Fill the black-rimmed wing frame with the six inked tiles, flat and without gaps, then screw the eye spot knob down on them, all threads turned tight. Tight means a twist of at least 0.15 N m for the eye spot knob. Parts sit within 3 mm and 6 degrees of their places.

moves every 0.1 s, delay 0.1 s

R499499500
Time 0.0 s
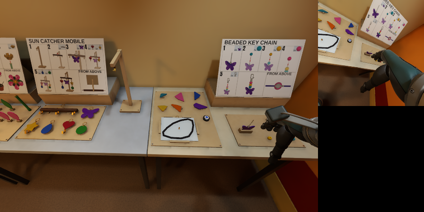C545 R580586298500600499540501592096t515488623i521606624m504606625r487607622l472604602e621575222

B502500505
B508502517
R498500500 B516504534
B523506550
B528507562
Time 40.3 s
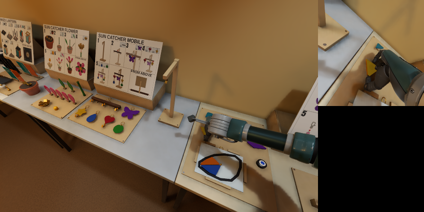C545 R561643345500600499536501593031t516515608i516579608m506544574r490540566l479539559e606563265

Rt501505500i501495500
Rt500501500i500499500
Rt500503500i500497499m500500498r500500499l500500499
R499499499t500504499i500496498m500500497r500500497l501500497
R499496499m500500497
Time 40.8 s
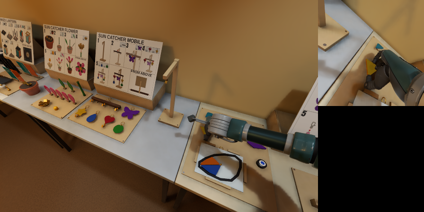C545 R561643345500600499536501593026t516518607i516575608m506544574r490540565l479539559e606563266

R499492499500502500500m500500497r500500497
R499485495500508501500t500504499m500500497r500500497l500500498
R500481490500517502500m500500497l500500498
R501483482499530503500m500500497r500500497l500500498
R501489476499541504500
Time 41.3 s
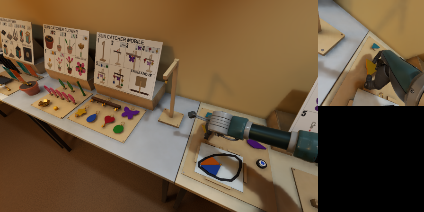C545 R561638343498600500547501588025t516519607i516574607m506544569r490540561l479539555e606561265

R501495472500548505500m500500497r500501498l500501498
R502499469501553505500e493510508
R501500467502555505500
R501500467503555504500r499501499l500501499e493503508
R501501467504555503500e493485510
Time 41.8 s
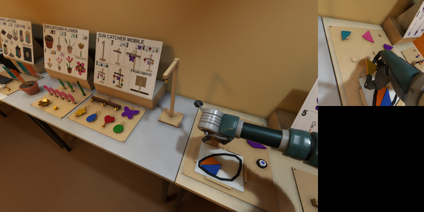C545 R562634328491599507598508521025t516519606i516574607m506544565r490541558l479540553e603565268

R500500468504556502500e493471511
R500499467504556501500e495476507
R500499468505556501500e501488500
R500501468505556500500
R499502468504555498500e508500492
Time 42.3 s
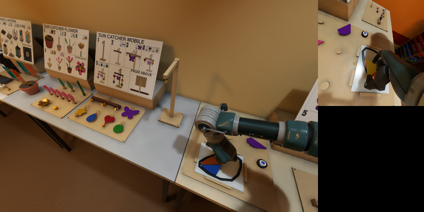C545 R563634312502597523570515430025t516519606i516574607m506544565r490542558l478541552e601556271

R499503472503550498500e509499490
R498504477503543498500
R499504483502531498500
R499502489501520498500
R499501494500510499500
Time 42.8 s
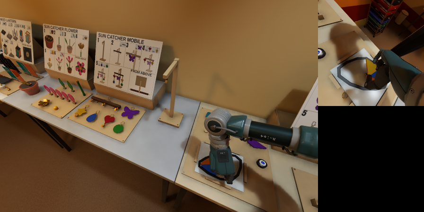C545 R564635299524595518497520402025t516519606i516574607m506544565r490542558l478541552e606557266

hold
hold
hold
hold
R500501499501499502500
R500503498502498504500
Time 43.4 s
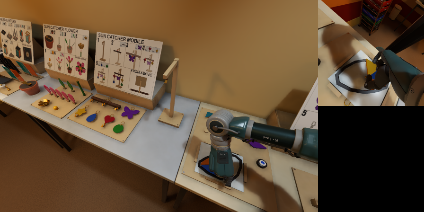C545 R564636297526595516488520403025t516519606i516574607m506544565r490542558l478541552e607558265

R500505498
R500506499
R499507500
R499508500
R499506499
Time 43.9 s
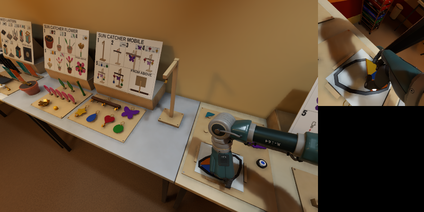C545 R565639297523596518489521403025t516519606i516574607m506544565r490542558l478541552e608560263

R498504499
R496502499
R494500499
hold
hold
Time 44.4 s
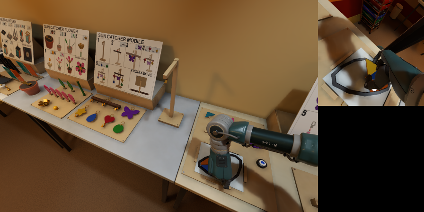C545 R563641297523596518489521403025t516519606i516574607m506544565r490542558l478541552e607561264

hold
R499500500t501503499i500497500
Rt500501500i500499500
Rt500499500i500501500
hold
Rt499498500i500502500
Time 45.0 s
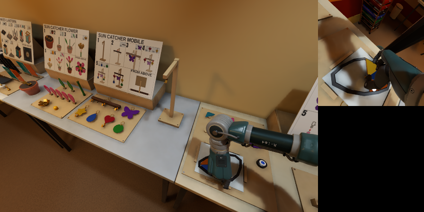C545 R563641297523596518489521403026t516519607i516575607m506544565r490542558l478541552e607561264

Rt499498501i500502500
Rt499498501i500503500
hold
Ri499502501
hold
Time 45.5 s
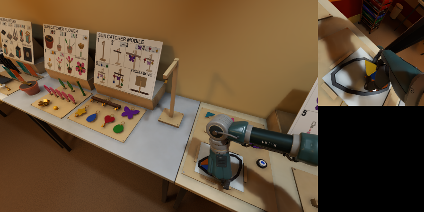C545 R563641297523596518489521403029t515516608i517577606m506544565r490542558l478541552e607561264

Ri499502501
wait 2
R499497499
R500493500500499500500
R503487506499495500500m500500501r500500501l500500501
R507485514498489500500m500499505r500498503
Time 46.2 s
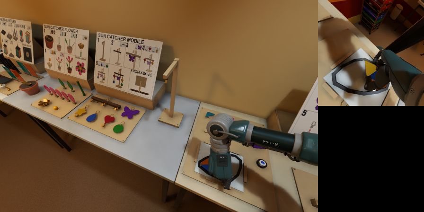C545 R564639297522596518491520403031t515516608i516579607m506544565r490542558l478541552e607560264

R513490526496480500500t501500499i500499500m500500506r501497504l501498505
R518496535494472500500m500500506r500499505
R522499541493466499500m500500505r500500504l500500503
R523499544493463498500r500501503l500500503
R524499545493462497500m500500502r500500502l500500502
